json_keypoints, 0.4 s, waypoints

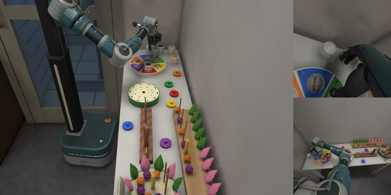R 461 179 102, 0 0 -100, 22 98 0, 66, tips 15 6 124, 24 87 126, 7 87 125, -10 40 66, -21 39 59. Base. Camera 560 -1229 841, -7 76 -64, 99 10 2
{"arm": {"points": [461.8, 179.8, 221.9, 451.9, 137.4, 102.1, 471.0, 221.3, 101.7], "thumb": [15.0, 6.3, 124.5], "index": [24.1, 87.4, 125.5], "middle": [6.5, 87.2, 125.4], "ring": [-9.9, 40.0, 65.9], "little": [-21.5, 38.9, 59.4]}, "base": [0.0, 0.0, 0.000]}

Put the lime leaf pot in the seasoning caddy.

{"arm": {"points": [513.1, 275.9, 212.3, 503.9, 233.9, 92.5, 522.6, 317.1, 92.2], "thumb": [15.1, 6.4, 124.5], "index": [24.1, 87.6, 125.5], "middle": [6.5, 87.4, 125.4], "ring": [-10.1, 40.1, 66.4], "little": [-21.3, 38.9, 59.5]}}
